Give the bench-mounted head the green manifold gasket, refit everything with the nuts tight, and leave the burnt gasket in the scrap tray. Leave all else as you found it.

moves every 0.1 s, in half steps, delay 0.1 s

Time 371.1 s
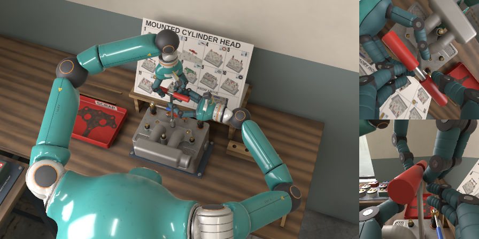C555 R490808487406500533533500594022t500480646i512519647m488519646e576823401 L486798489500600500408500461037t500527645i512474647m488474647e414754472

L497494497500406500500
L496480495500384500500
L496466495500380500500e498464486
L498470494500378500500
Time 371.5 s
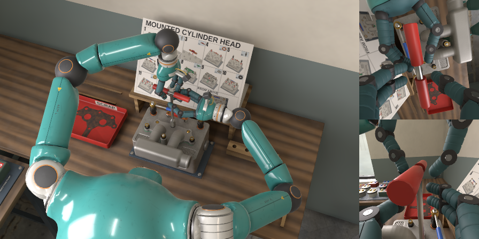C555 R490808487406500533533500594022t500480646i512519647m488519646e576823401 L485795488500600500453500412036t500527645i512474647m488474647e414749471

L500480494499378498500
L500492494499378498500
L500496494500380500500
L503500495500380500500e501476489
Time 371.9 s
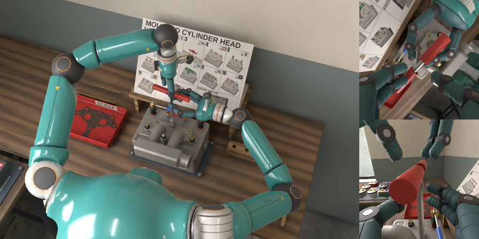C555 R490808487406500533533500594022t500480646i512519647m488519646e576823401 L485791486500600500541500409036t500527645i512474647m488474647e414744469

L505500496500378500500
L505500496500378500500
L506498498500378500500
L506500498500378500500
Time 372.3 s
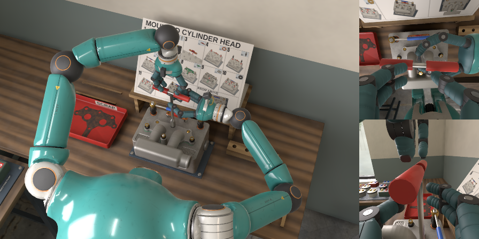C555 R490808487406500533533500594022t500480646i512519647m488519646e576823401 L486791486500600500597500476036t500527645i512474647m488474647e415740466

L506500500500380500500
L507500502500378500500e508476483
L505504503500388500500
L502526501502430499500
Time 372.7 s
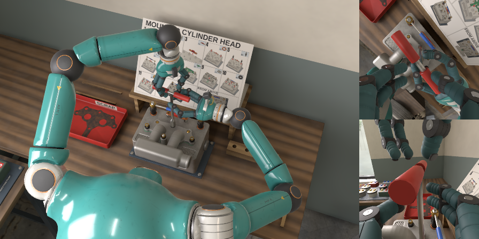C555 R490807487406500533533500594022t500480646i512519647m488519646e576822401 L488791486500600500580500560036t500527645i512474647m488474647e416735463

L501548502500482500500
L498536501500546500500
L496512499500596500500
L495500497500616500500
